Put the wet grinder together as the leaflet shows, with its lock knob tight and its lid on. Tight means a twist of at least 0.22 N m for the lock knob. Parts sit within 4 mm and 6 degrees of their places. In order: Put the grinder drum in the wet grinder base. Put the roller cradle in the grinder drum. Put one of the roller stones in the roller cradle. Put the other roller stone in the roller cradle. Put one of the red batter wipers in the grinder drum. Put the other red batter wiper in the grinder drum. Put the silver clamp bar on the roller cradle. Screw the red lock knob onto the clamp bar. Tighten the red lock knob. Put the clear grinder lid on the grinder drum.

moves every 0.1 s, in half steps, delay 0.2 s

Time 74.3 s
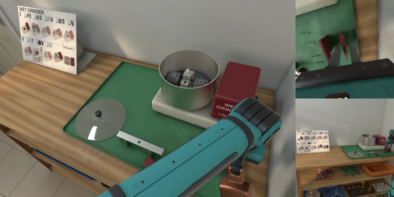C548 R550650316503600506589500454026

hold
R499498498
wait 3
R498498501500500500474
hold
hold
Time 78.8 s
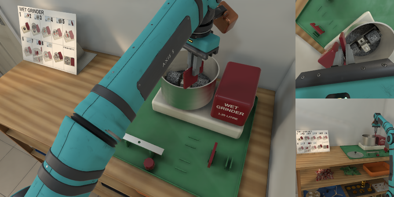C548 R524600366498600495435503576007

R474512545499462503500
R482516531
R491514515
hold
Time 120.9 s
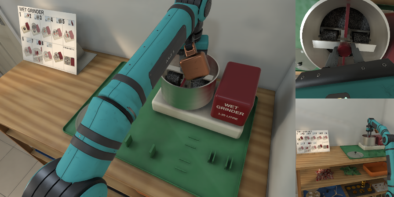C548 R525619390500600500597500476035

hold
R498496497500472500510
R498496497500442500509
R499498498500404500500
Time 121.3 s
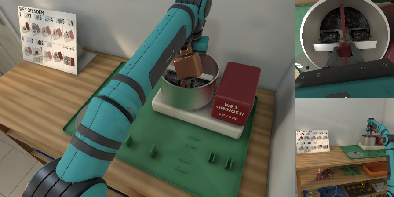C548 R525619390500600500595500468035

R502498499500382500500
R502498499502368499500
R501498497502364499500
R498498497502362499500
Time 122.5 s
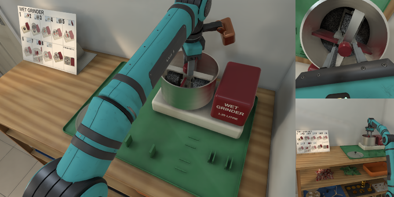C548 R525619390500600500479500598044

R501496497502360499500
R501496497500360500500
R501496497500362500500
R501498497500362500500
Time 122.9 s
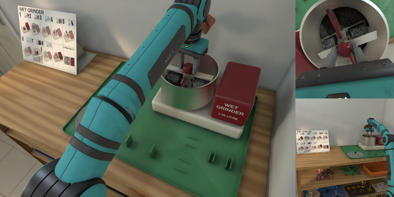C548 R525619390501600500411501545044

R501498497500362500500
R501498497500362500500
R499496498498362501500
R499496498498362501500
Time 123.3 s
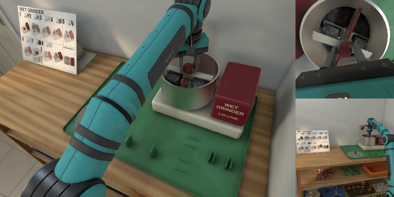C548 R525619390501600500403501477044

R499496498498362501500
R501498497500362500500
R500498496500362500500
R501498497500360500500
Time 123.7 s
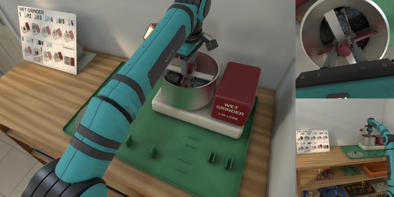C548 R525619390501600500447500415044

R499496498498360501500
R499498498498362501500
R499498498499370498500
R500498496499406498500
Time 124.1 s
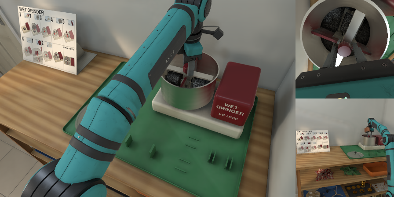C548 R525619390500600501524501403044

R500496496499448498500
hold
hold
hold
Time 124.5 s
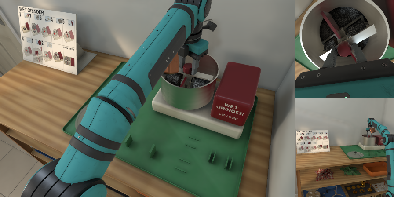C548 R525619390500600500569500427044

hold
R499498498501528502460
R499498498501558502460
R501498497501594502464
R501498497500618500500
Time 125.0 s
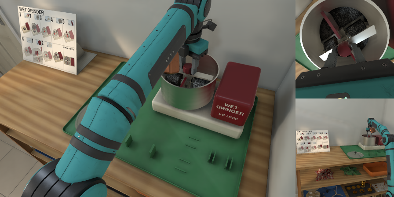C548 R525619390500600500567500426036

R501498497500632500500
R501498497503638501500
R501498497503640501500
R502498496502640499500
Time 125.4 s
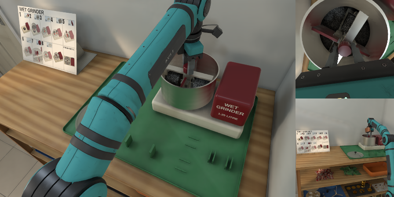C548 R525619390500600500514500401036

R501498494502640499500
R501498494502640499500
R501498494502640499500
R501498494502640499500
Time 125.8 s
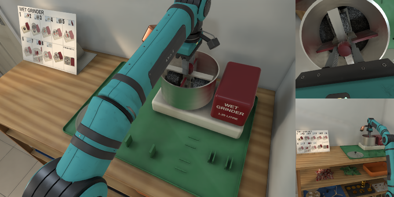C548 R525619391500600500439500421036

R501498494502638499500
R500498493502638499500
R498498494502638499500
R498498494500640500500
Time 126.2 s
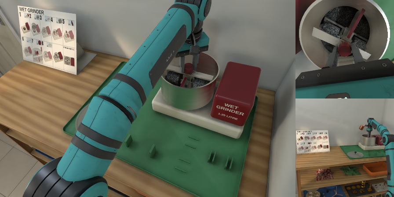C548 R525619391500600500401500488036

R498498494500640500500
R498498494500640500500
R498498494500640500500
R498498494500638500500
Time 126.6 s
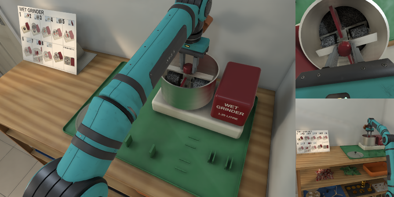C548 R526619391500600500422500562036

R497498495500638500500
R497498495500638500500
R497498495500640500500
R497498495500640500500
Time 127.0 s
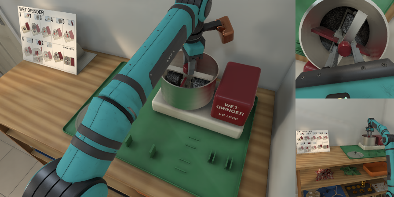C548 R526619390500600500489500599036

R498498497500640500500
R498498497501638502500
R498498497501638502500
R498498497501638502500
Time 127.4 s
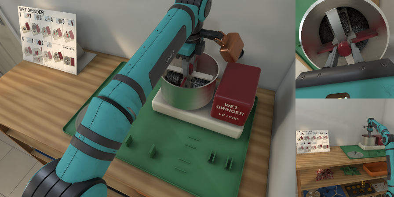C548 R526619390500600500563500577036

R498498497501640502500
R499498498501632502500
R499498498500596500500
hold
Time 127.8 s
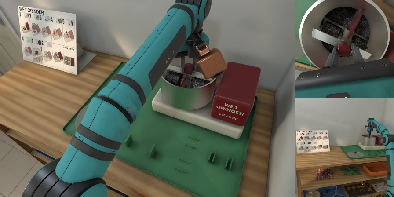C548 R525619390500600500600500509036

hold
hold
hold
R499498498502474499510
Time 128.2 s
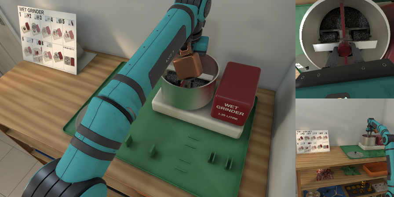C548 R525619390500600500595500468036

R499498498502442499508
R499496498500406500500
R501496497500382500500
R501498497500368500500
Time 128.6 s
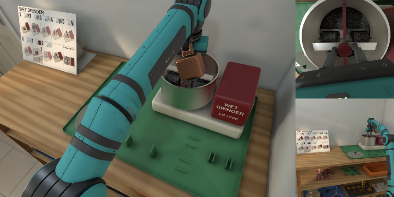C548 R525620390500600500599500485046

R501498497500362500500
R498496497502362499500
R498496497502362499500
R498498497502362499500
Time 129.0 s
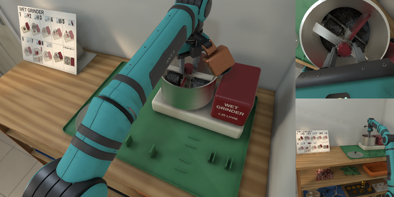C548 R525620390500600500588500547044

R501498497501360497500
R501498497501360497500
R501496497502360499500
R498496497500362500500
